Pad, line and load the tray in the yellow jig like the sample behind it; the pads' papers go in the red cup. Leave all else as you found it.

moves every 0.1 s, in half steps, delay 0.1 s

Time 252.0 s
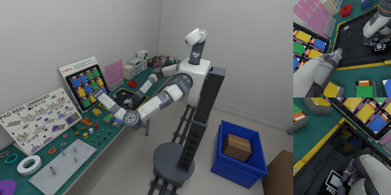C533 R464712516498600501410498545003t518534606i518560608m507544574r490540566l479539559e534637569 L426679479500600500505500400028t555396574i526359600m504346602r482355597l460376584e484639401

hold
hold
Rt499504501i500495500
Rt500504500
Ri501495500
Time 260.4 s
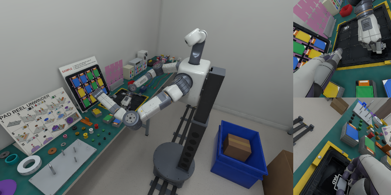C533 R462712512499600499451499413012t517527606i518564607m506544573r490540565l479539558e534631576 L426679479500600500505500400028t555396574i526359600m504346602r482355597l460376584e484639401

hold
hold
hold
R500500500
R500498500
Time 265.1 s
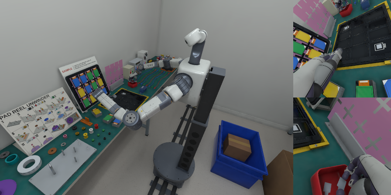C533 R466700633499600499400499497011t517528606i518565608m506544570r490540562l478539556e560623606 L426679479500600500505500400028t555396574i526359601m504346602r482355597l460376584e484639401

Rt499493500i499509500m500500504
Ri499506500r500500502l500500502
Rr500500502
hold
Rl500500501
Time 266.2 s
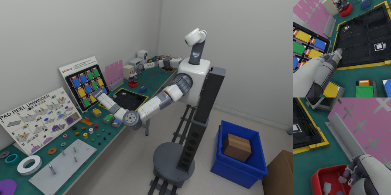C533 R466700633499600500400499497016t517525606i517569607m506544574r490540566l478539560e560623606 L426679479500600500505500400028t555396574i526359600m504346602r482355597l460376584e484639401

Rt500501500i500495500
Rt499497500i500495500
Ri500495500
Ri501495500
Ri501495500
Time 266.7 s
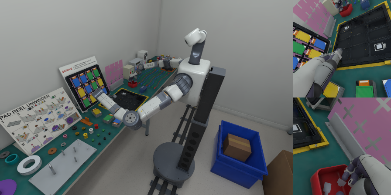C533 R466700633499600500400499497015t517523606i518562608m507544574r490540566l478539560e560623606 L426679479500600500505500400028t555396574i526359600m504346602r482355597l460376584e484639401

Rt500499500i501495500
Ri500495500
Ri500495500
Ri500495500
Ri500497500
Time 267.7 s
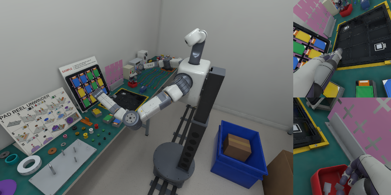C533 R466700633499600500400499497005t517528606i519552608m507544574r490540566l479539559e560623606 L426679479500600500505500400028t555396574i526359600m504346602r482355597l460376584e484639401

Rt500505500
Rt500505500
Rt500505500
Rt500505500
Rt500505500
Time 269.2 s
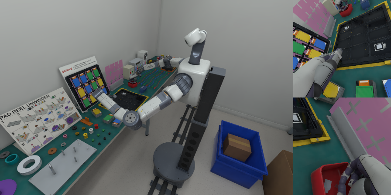C533 R466703634500599515400500497000t518540607i520551608m507544570r491540561l479539556e561620608 L426679479500600500505500400028t555396574i526359600m504346602r482355597l460376584e484639401

R500512500517500500500i503485489m500500497r499500497l500501498
R500514500516500502500t502514491i502488491m500500497l500500498
R500510500512500501500m500500497r500501498l500500498
Rm500500497l500501498 Li500500499
R500502500m500501498r500501499
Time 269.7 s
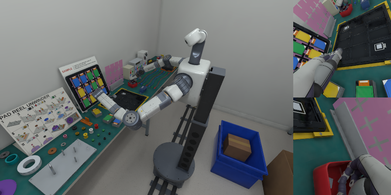C533 R466705634499597525400499497000t518541606i520550608m507544565r490540558l479540553e560618608 L426679478500600500505500400028t555396574i526359600m504346602r482355597l460376584e484639401

Rr499501499
Rr499501499 Li501496495
Rt496502504i500493499
Rt494501507i501493496
Rt494501507
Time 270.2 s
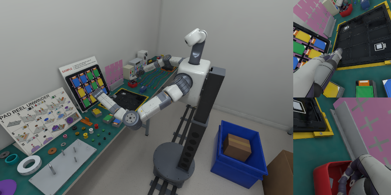C533 R466706634499597525400500497000t516540609i519550609m507545564r490542557l478541552e560617607 L426679479500600500505500400028t555396574i526360601m504346602r482355597l460376584e484639401

Rt495498507i502492494
Rt496495506i501492494
Rt495494505i501493495
Rt497494504i500494495
Ri499494496
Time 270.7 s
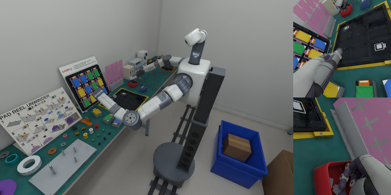C533 R466706634499597525400500497000t507534619i521540602m507545564r490542557l478541552e560617607 L426679479500600500505500400028t555396574i527359601m504346602r482355597l460376584e484639401

Rt500498502i499494496
Rt501498502i499494496
Rt500498501i499496496
Rt500498501
Ri500499499
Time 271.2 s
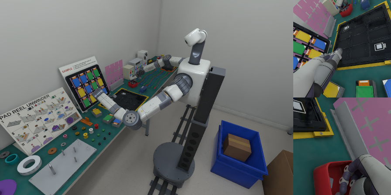C533 R466706634499597525400500497000t507530622i519532595m507545564r490542557l478541552e560617607 L426679479500600500505500400028t555396574i527359601m504346602r482355597l460376584e484639401

hold
hold
hold
hold
Rt500498501
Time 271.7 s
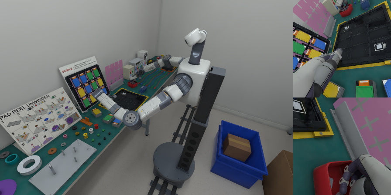C533 R466706634499597525400500497000t507529623i520531595m507545564r490542557l478541552e560617607 L426679479500600500505500400028t555396574i527359601m504346602r482355597l460376584e484639401

Rt503516499
Rt505523495
Rt505524494
Rt503523491
Rt504521491i499499499
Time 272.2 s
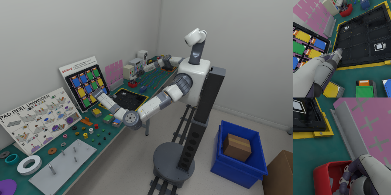C533 R466706634499597525400500497000t509549619i520532596m507545564r490542557l478541552e560617607 L426679479500600500505500400028t555396574i527359601m504346602r482355597l460376584e484639401

Rt505519490
Rt507513493i500499499
Rt507510494
Ri500499499m500498500
hold
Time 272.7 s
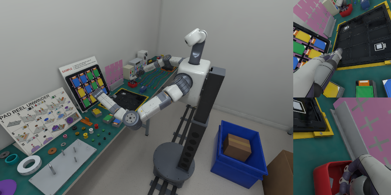C533 R466706634499597525400500497000t510558615i520532596m507547564r490542557l478541552e560617607 L426679479500600500505500400028t555396574i527359601m504346602r482355597l460376584e484639401

hold
hold
hold
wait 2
R500486500
R500474500e502474507
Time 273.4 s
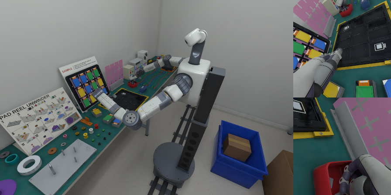C533 R466706634499597525400500497000t510559614i519532596m507547564r490542557l478541552e560617608 L426679479500600500505500400028t555396574i527359600m504346602r482355597l460376584e484639401

R500464500
R501468498
R501478498
hold
hold
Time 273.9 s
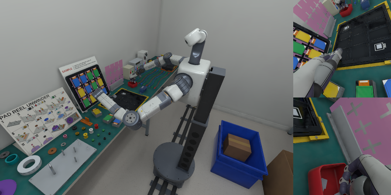C533 R466699634499597526400500497000t510559614i519532596m507547564r490542557l478541552e561612609 L426679478500600500505500400028t555396574i527359600m504346602r482355597l460376584e484639401

hold
hold
Rt499485507i500501504
Rt499482507i501507507
Rt500483506i501507507
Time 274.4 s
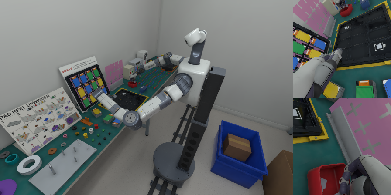C533 R466699634499597525400500497000t508553617i519532597m507546564r490542557l478541552e561612609 L426679478500600500505500400028t555396574i527359600m504346602r482355597l460376584e484639401

Rt500484504i501507507
Rt499485503i500506506
Rt497485502i500504504
Rt498488501i500503504
Ri500502503
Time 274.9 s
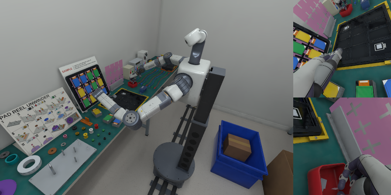C533 R466699634499597525400500497001t506528623i520542607m507545564r490542557l478541552e561612609 L426679479500600500505500400028t555396574i527359600m504346602r482355597l460376584e484639401

Ri500502503
Ri500502503
Ri500502503
Ri500501503
Ri500502502
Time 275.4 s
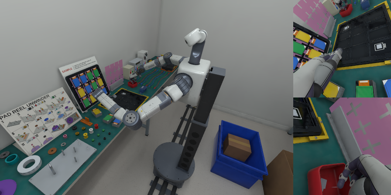C533 R466699634499597525400500497005t506524623i520545612m507545564r490542557l478541552e561612609 L426679479500600500505500400028t555396574i527359600m504346602r482355597l460376584e484639401

Ri500502502
Ri500502503
hold
Ri500501502
Ri500502502
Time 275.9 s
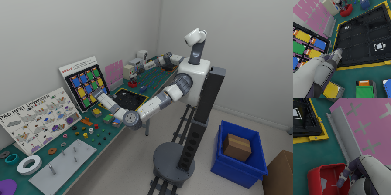C533 R466699634499597525400500497007t506524623i520547616m507545564r490542557l478541552e561612609 L426679479500600500505500400028t555396574i527359600m504346602r482355597l460376584e484639401

Ri500503502
Ri500503502
Ri500502502
Ri500502502
hold
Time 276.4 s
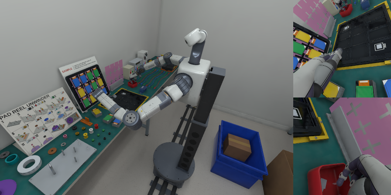C533 R466699634499597525400500497008t506524623i520551619m507545564r490542557l478541552e561612609 L426679479500600500505500400028t555396574i527359600m504346602r482355597l460376584e484639401

Ri500502502 Li500500499
Ri500502502
Ri500502502
Ri500502502 Li500496495
Ri500503502
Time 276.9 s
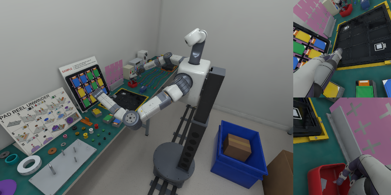C533 R466699634499597525400500497010t506524623i520554622m507545564r490542557l478541552e561612609 L426679479500600500505500400027t555396574i526361602m504346602r482355597l460376584e484639401

Ri500503502
Ri500503502
Ri501503502
hold
hold
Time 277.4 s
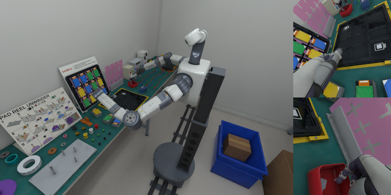C533 R466699634499597525400500497013t506524623i521559625m507545564r490542557l478541552e561612609 L426679479500600500505500400028t555396574i526360601m504346602r482355597l460376584e484639401

hold
hold
hold
hold
hold
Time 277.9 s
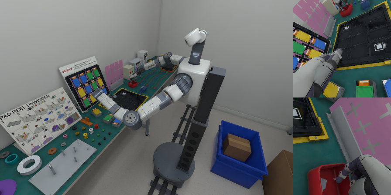C533 R466699634499597525400500497013t506524623i521559626m507545564r490542557l478541552e561612609 L426679479500600500505500400028t555396574i526360601m504346602r482355597l460376584e484639401

hold
hold
hold
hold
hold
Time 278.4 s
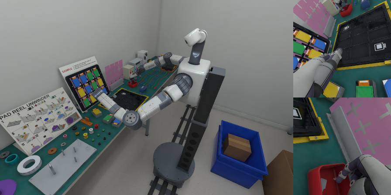C533 R466699634499597525400500497013t506524623i521559626m507545564r490542557l478541552e561612609 L426679479500600500505500400028t555396574i526359601m504346602r482355597l460376584e484639401

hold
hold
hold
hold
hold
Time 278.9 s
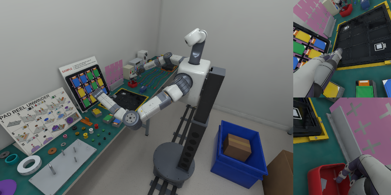C533 R466699634499597525400500497013t506524623i521559626m507545564r490542557l478541552e561612609 L426679479500600500505500400028t555396574i526359601m504346602r482355597l460376584e484639401

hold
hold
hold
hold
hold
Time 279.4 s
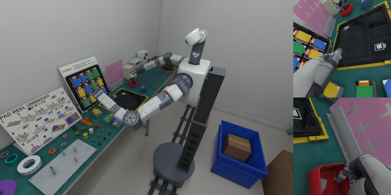C533 R466699634499597525400500497013t506524623i521559626m507545564r490542557l478541552e561612609 L426679479500600500505500400028t555396574i526359601m504346602r482355597l460376584e484639401

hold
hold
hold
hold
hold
